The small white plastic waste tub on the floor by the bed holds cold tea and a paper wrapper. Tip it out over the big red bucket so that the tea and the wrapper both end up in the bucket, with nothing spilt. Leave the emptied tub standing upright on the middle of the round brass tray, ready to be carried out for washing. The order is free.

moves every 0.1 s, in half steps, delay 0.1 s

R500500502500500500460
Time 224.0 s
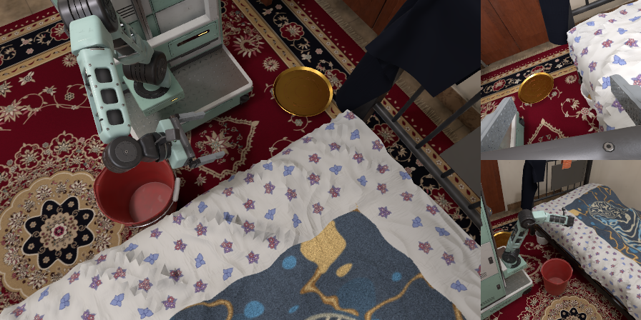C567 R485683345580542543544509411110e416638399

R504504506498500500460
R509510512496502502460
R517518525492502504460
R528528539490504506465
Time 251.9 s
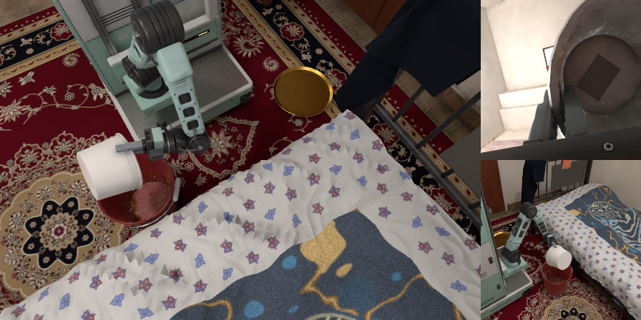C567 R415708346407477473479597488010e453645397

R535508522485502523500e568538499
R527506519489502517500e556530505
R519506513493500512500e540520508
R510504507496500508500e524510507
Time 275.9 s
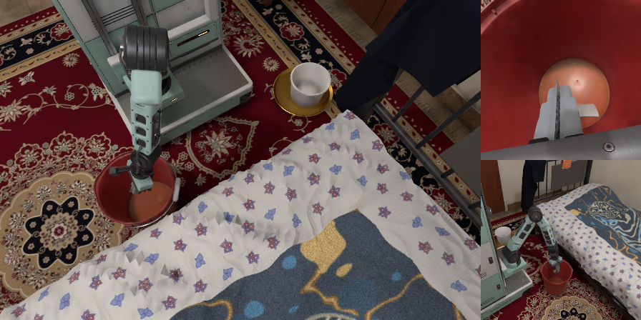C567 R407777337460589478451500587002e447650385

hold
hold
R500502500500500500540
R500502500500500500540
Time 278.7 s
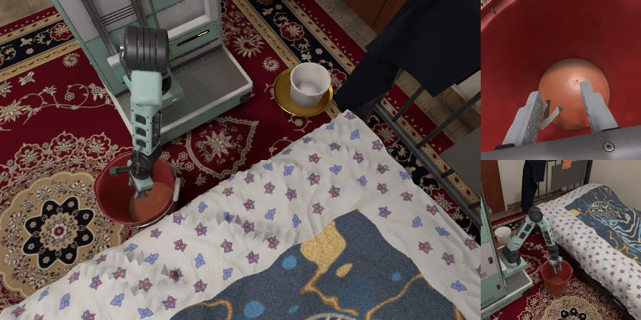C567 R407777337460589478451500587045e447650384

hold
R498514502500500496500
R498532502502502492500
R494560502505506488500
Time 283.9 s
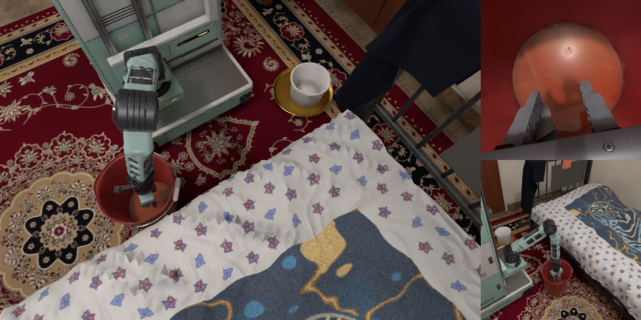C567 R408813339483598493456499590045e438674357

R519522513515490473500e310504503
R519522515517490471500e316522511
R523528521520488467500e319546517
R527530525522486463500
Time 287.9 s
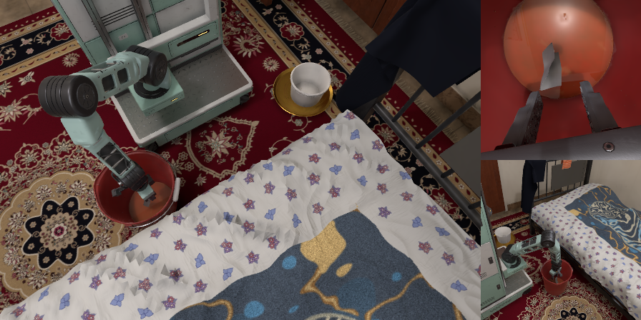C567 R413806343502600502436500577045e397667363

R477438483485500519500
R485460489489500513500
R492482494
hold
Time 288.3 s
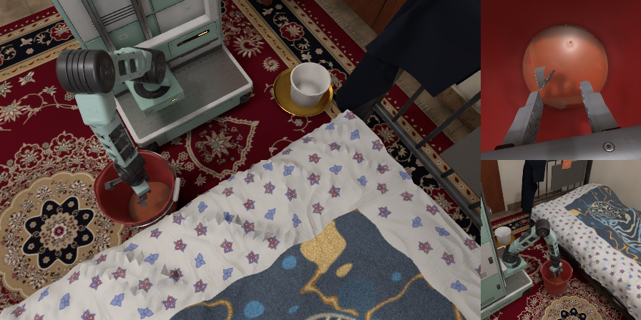C567 R408793339488599490437501577045e412655372

R498502500500500502500
hold
hold
R500502502
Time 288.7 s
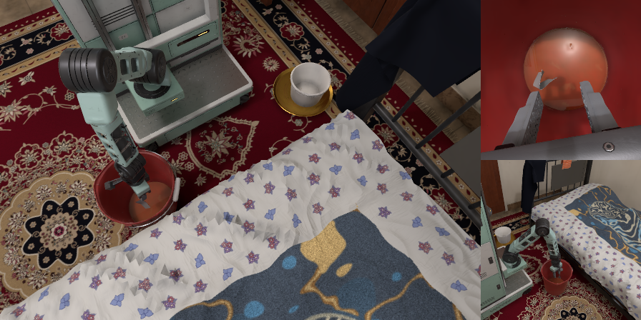C567 R408792339487598489437500577045e413654373

hold
hold
hold
hold
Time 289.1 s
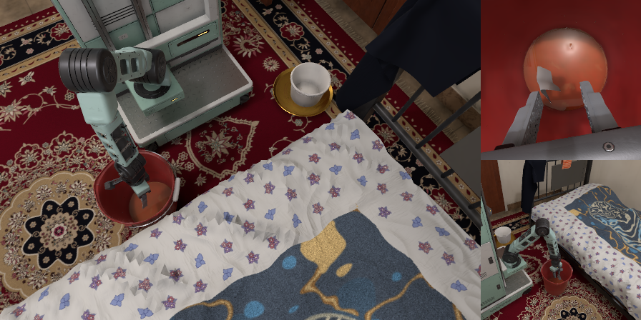C567 R408792339487598489437500577045e413654373

hold
hold
hold
hold
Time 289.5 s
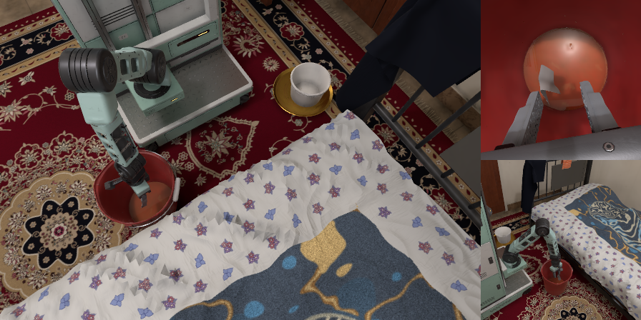C567 R408792339487598489437500577045e413654373

hold
hold
hold
hold
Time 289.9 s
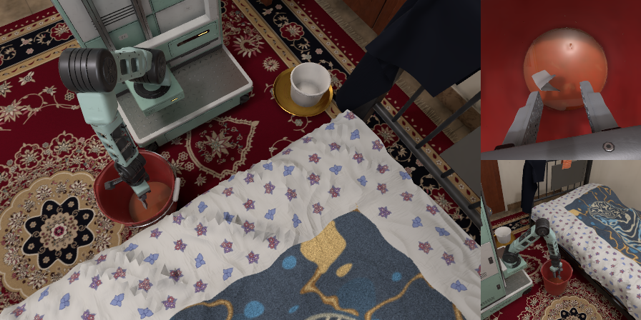C567 R408792339487598489436500577045e413654373

hold
hold
hold
hold
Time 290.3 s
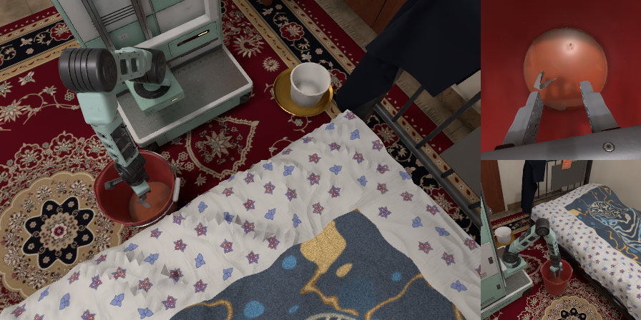C567 R408792339487598489436500577045e413654373

hold
hold
hold
hold
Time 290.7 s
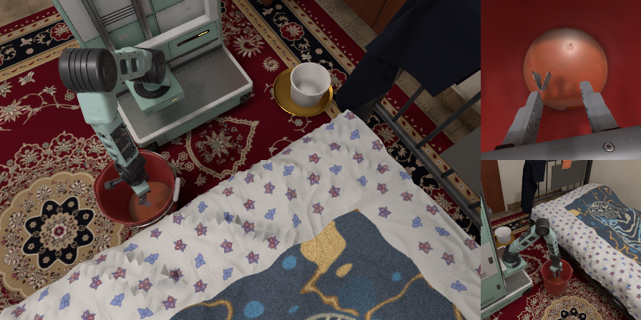C567 R408792339487598489437500577045e413654373

hold
hold
hold
hold
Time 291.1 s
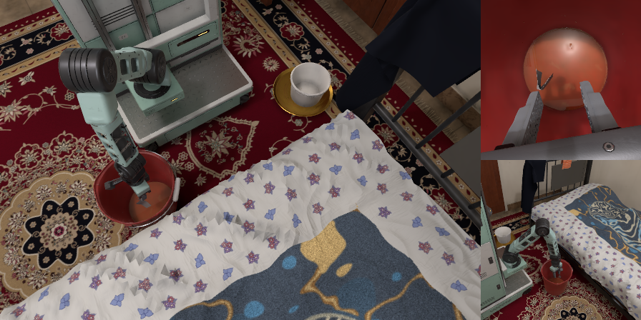C567 R408792339487598489436500577045e413654373

hold
hold
hold
hold
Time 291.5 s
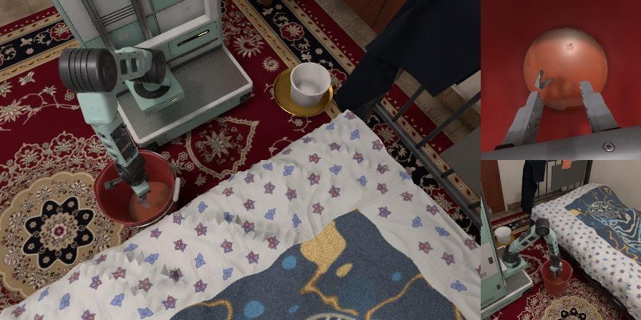C567 R408792339487598489437500577045e413654373

hold
hold
hold
hold
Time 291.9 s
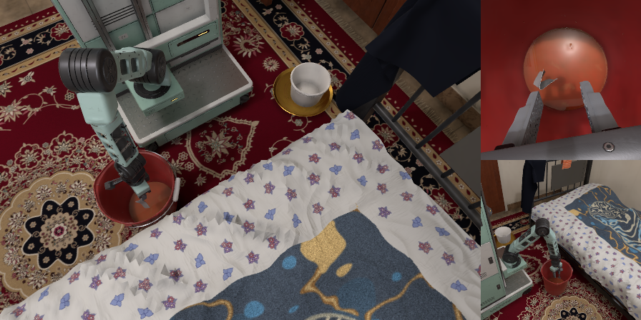C567 R408792339487598489436500577045e413654373

hold
R502504502500500498500
R508514502502500494500
R516528503503500486500
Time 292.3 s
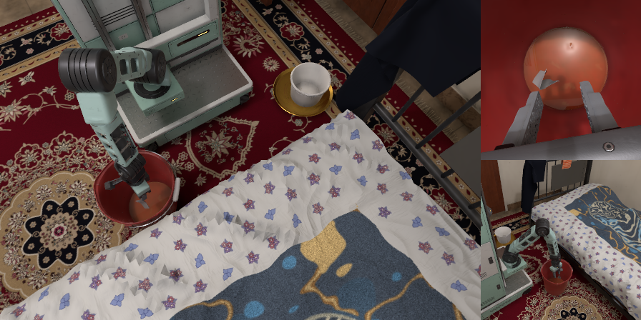C567 R408792339488599489436501577045e413654373

R532550504505500476500
R544570508506498466500
R550582508508498460500
R546584506506498460500
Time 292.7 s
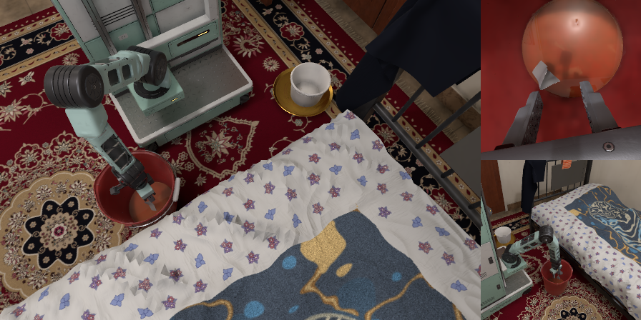C567 R415803340506600494437509577045e403662366

R530580505505500474500
R510574504504500490500
R484560505502500510500
R466548508503500524500
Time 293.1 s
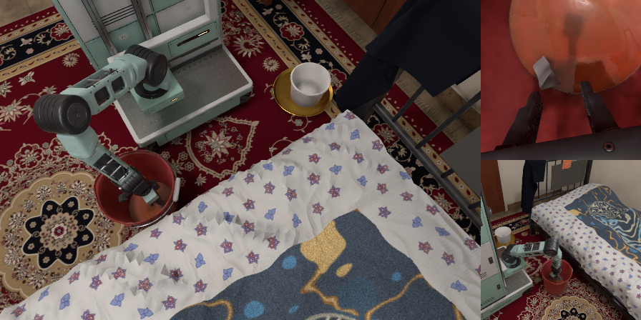C567 R420819341521598498438515577045e388680358

R458538506504500532500
R454536506504500534500
R454532506504500534500
R456528504504500534500
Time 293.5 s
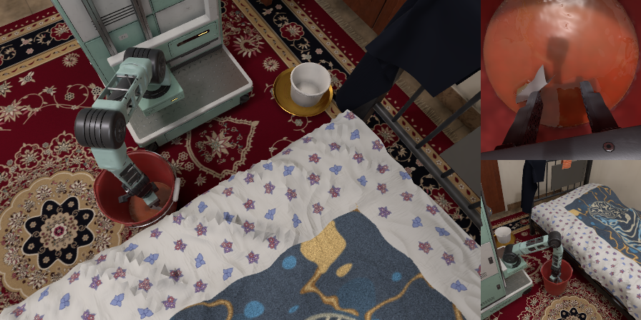C567 R411827342499600500437499577045e413684350

R460522504504500532500
R462516506504500532500
R464508506503500528500
R468504504503500526500
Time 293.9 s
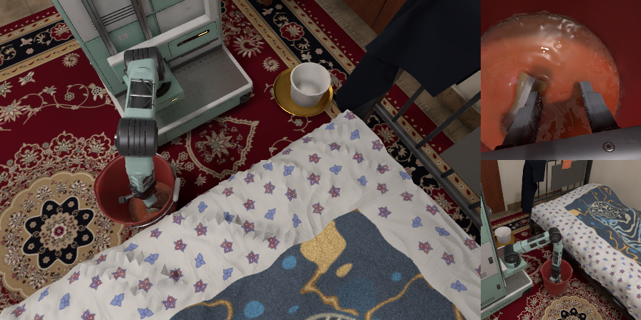C567 R403831343478597503438484577045e434692347

R476502503503500520500
R486502503503500512500
R492502502500500506500
hold
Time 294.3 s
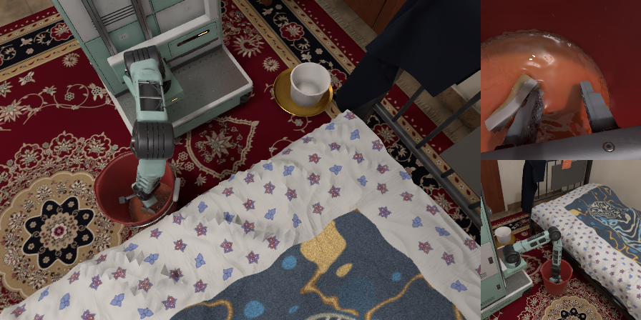C567 R399832344467594505441475577045e444696347

R500500500
hold
hold
hold
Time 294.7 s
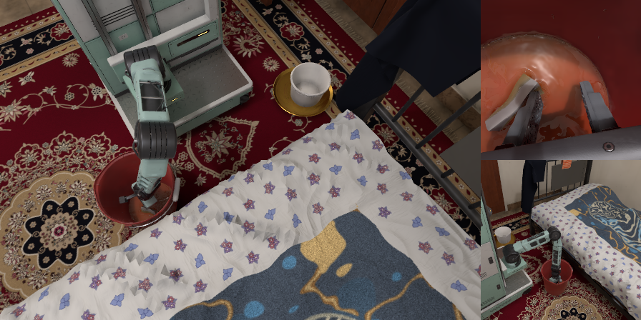C567 R398832344466594504441475577045e445697348

hold
hold
hold
hold
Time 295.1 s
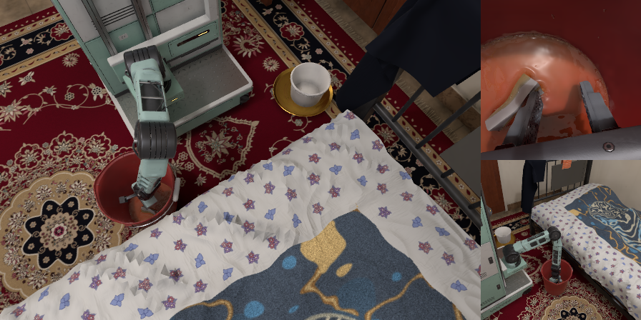C567 R399832344466594504441475577045e445697348

hold
hold
hold
hold
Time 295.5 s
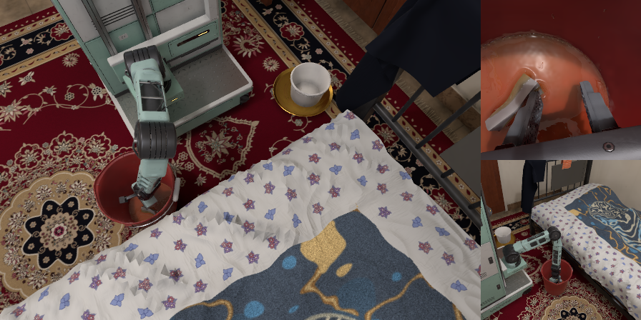C567 R399832344466594504441475577045e445697348

hold
hold
hold
hold
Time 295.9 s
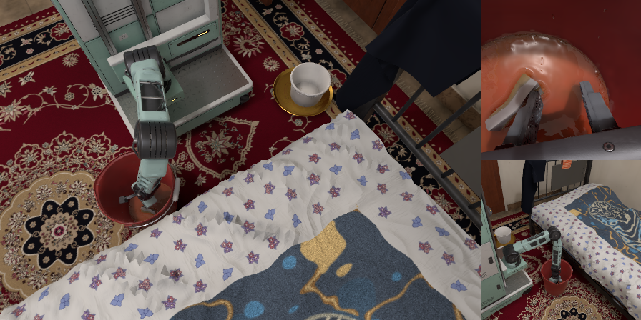C567 R399832344466594504441475577045e445697348

hold
hold
hold
hold
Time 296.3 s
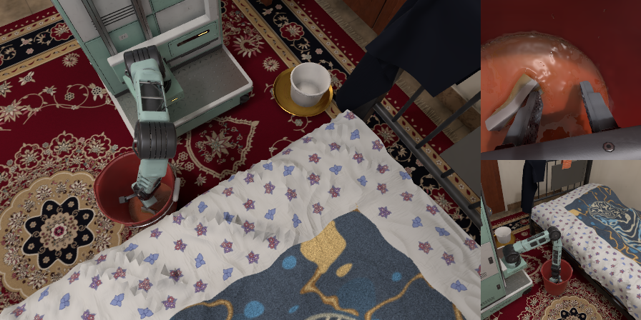C567 R399832344466594504441475577045e445697348

hold
hold
hold
hold
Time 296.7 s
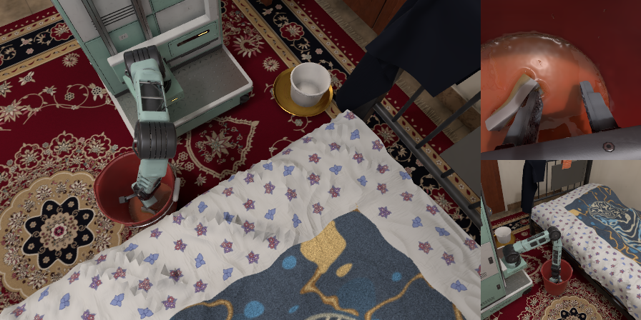C567 R399832344466594504441475577045e445697348

hold
hold
hold
hold
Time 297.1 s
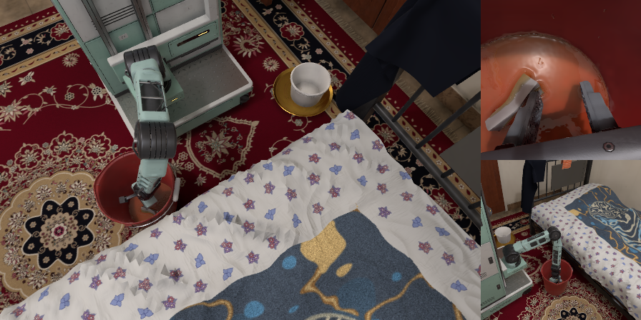C567 R399832344466594504441475577045e445697348

hold
hold
R500494500
R500486500
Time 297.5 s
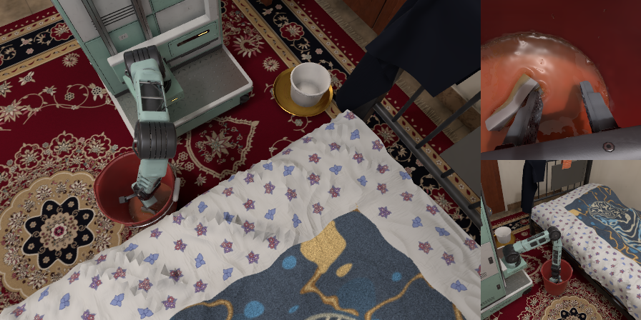C567 R399832344466594504441475577045e445697348

R502472498496500496500
R504458494494498494500
R513436485488498491500
R521422481483498487500
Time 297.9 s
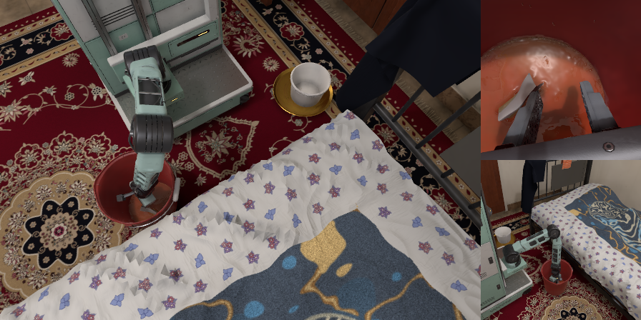C567 R399825343469595501440479577045e444691349

R527418477479498485500
R525428477481496485500
R521448483485496489500
R513464489490498493500
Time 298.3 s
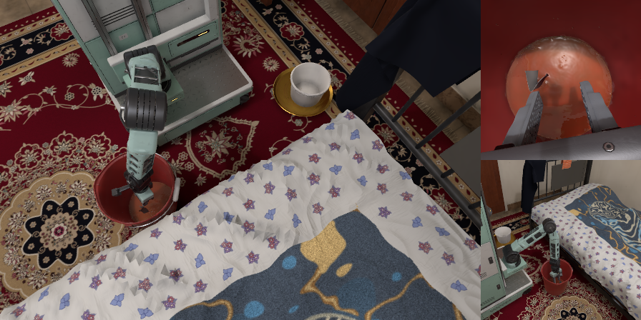C567 R404809338479597488437496577045e443674358

R510484496
R504496498498500498500
hold
hold
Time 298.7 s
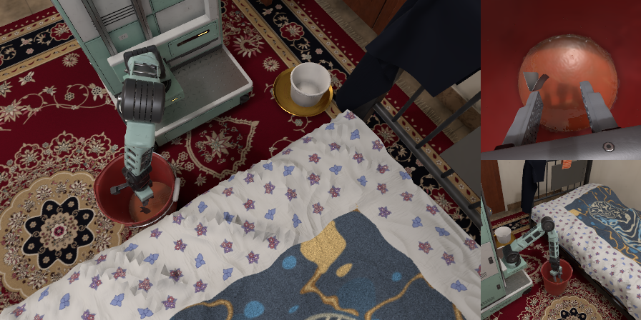C567 R406806337481597485436500577045e442670361

hold
hold
hold
hold
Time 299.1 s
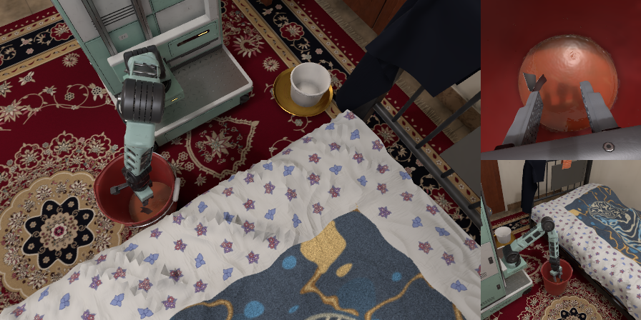C567 R406806337481597485436500577045e442670361

R502512494496500496500
R507526486492500492500
R513544477485498487500
R517556473481496485500
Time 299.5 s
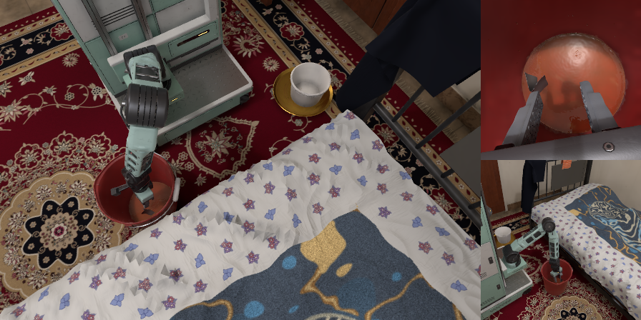C567 R407809335485597481436505577045e444673360

R517556483487496485500
R516546499499498486500
R511534519515500489500
R508528534526500493500
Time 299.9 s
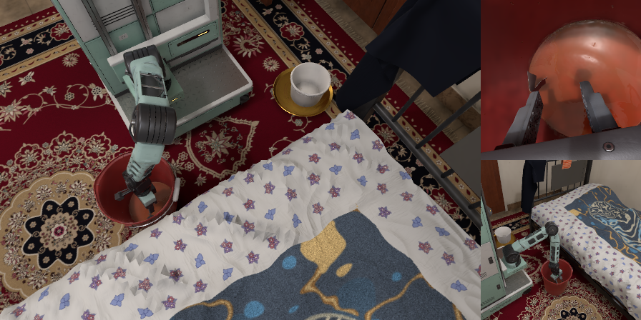C567 R410819333496597477436515575045e446685353

R506524542530500495500
R506526544530500495500
R506528538528500495500
R506530532524500495500e306514506
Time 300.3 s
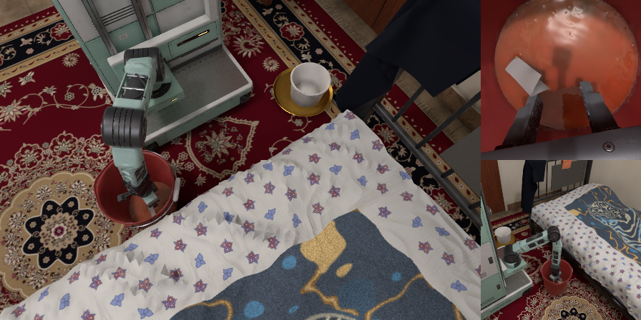C567 R411825341499600497437502577045e428683350

R503530526520500497500e326534511
R507534528520500495500e374546508
R505532526520500495500
R505526526518500497500
